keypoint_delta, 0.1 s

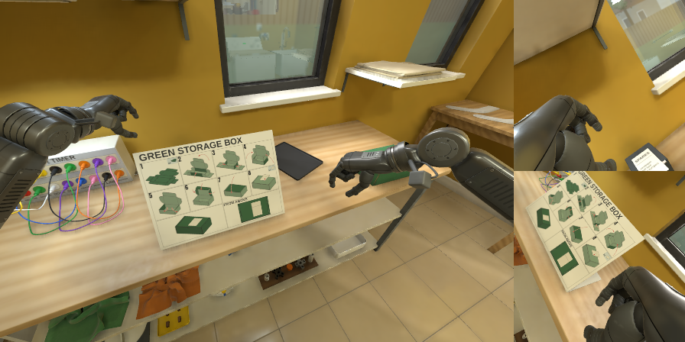R 231 364 374, -14 98 10, -81 -17 57, 18, tips 15 24 125, 15 69 125, 6 43 74, -10 40 66, -21 39 60. L -347 235 497, 11 78 62, 8 61 -79, 27, tips 15 -18 124, 15 -76 126, 6 -44 75, -10 -40 66, -21 -39 59. Base. Head 0 35. Camera 1358, 0 63 78, 100 0 0

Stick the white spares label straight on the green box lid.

R499500500503500498496499503t500500500i500500500m500500500r500500500l500500500 L460544511525486516531486505t500500500m499500500r500500500l499499500 B500500500
